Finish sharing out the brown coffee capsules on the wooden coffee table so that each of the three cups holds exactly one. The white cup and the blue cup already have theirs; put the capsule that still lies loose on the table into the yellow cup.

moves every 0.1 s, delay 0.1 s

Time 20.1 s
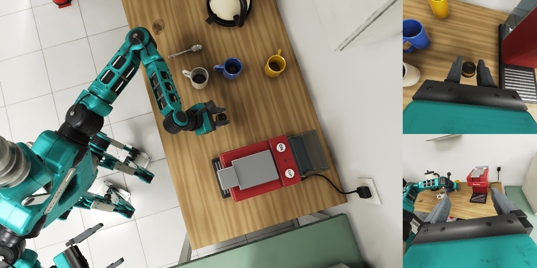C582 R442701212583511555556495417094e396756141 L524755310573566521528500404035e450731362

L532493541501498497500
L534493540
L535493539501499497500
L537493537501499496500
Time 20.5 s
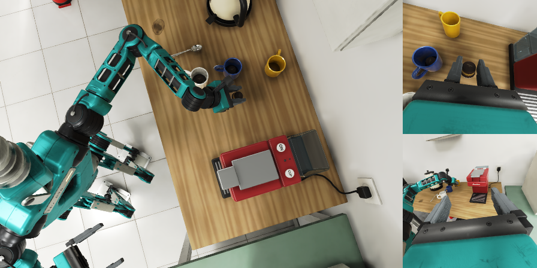C582 R442701212583511555556495417094e396756141 L539752328574563523530500405035e446733365

L538494536501499497500
L539496535501499497500
L539498534501499497500
L538500533
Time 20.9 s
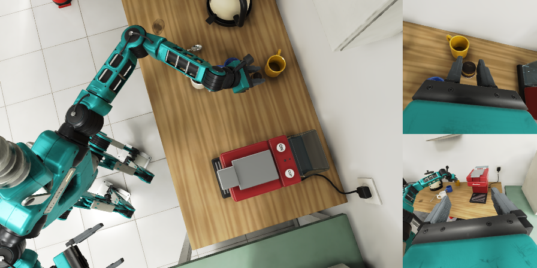C582 R442701212583511555556495417094e396756141 L556750345576560525532500405035e450732363

L536503531500499498500e515493488
Re500500500 L529505525500498499500e515492489
L521504518
L511501509
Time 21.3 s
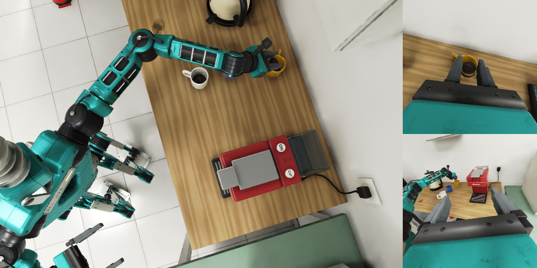C582 R442701212583511555555495417094e396756141 L569752357576559527533500406035e456729358

L504501502
hold
L500500499
hold
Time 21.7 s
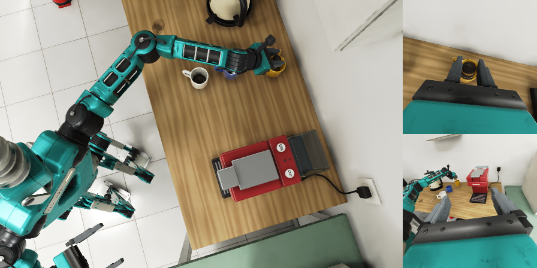C582 R442701212583511555556495417094e396756141 L570752357576559527533500406035e457729357

hold
L504507500
L508514501501499500500
L508516501
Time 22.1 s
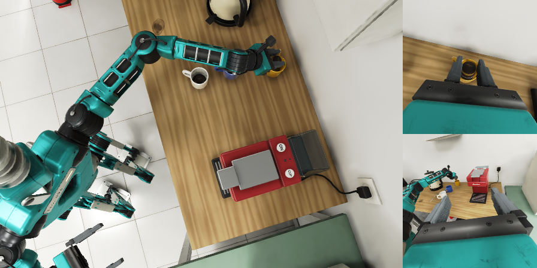C582 R442701212583511555556495417094e396756141 L572755357576559528534500406035e458729356

L504515500
L501513500
L501510500
L501505500
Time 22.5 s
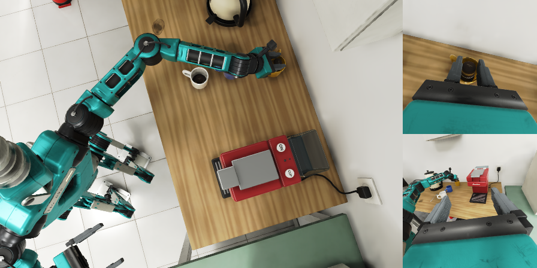C582 R442701212583511555556495417094e396756141 L573761357576559528534500406035e459730355

L500502500
hold
hold
L500500500500500500510
L500500500500500500508
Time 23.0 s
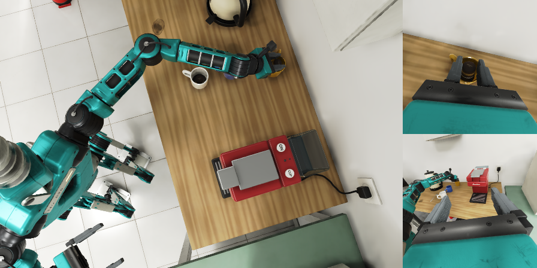C582 R442701212583511555556495417094e396756141 L573761357576559528534500406035e459730355

hold
hold
L499498500500500500506
L498488500
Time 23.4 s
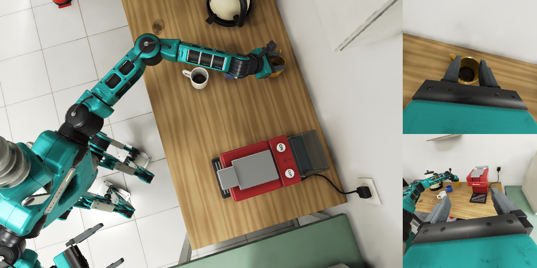C582 R442701212583511555556495417094e396756141 L573761357576559528534500406043e459730355

L496476499500500500538
L489466495
L481461493500500500536
L476464492
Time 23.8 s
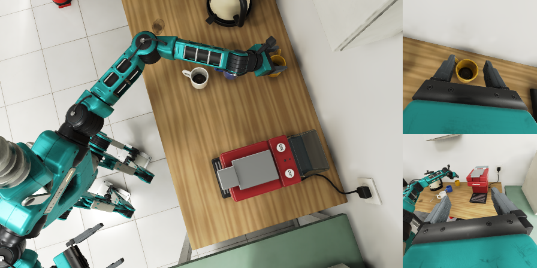C582 R442701212583511555556495417094e396756141 L568748356576559528534500406076e456729358

L476473492
L485486494
L495496498
hold
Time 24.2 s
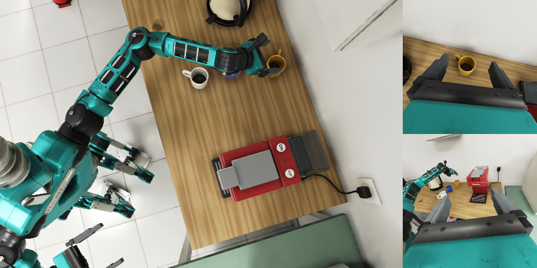C582 R442701212583511555556495417094e396756141 L561740353576559528534500406094e453729360

hold
hold
hold
hold
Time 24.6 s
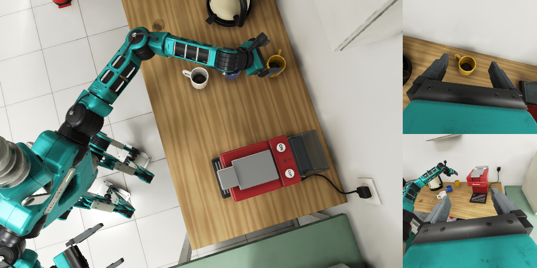C582 R442701212583511555556495417094e396756141 L561740353576559528534500406094e453729360

hold
hold
hold
hold
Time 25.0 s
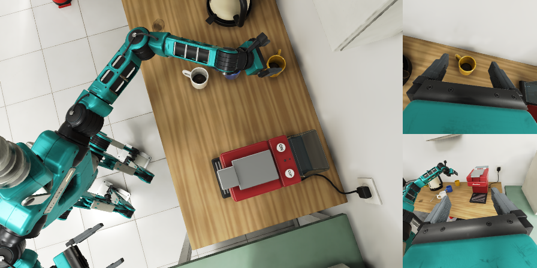C582 R442701212583511555556495417094e396756141 L561740353576559528534500406094e453729360

done
